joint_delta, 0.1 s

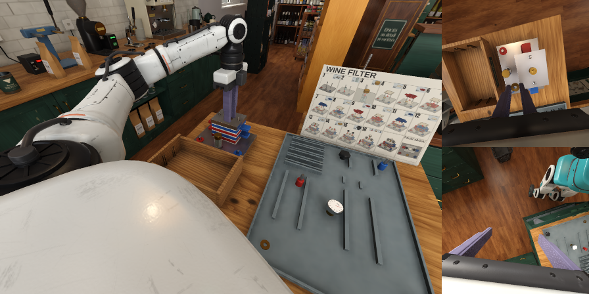R joints 170 54 -141 83 126 -115 17, 360 -420 419, 0 0 -100, 0 100 0, 128. L joints 84 69 -68 78 85 -105 -59, 470 497 164, 0 -1 -100, 93 38 -1, 23. Torso joints 389. Base. Head 54 41. Camera 119 68 506, 44 61 -66, 81 -59 0

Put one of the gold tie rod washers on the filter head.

R499500500500500500500500 L529466501361448489381494 B500500500
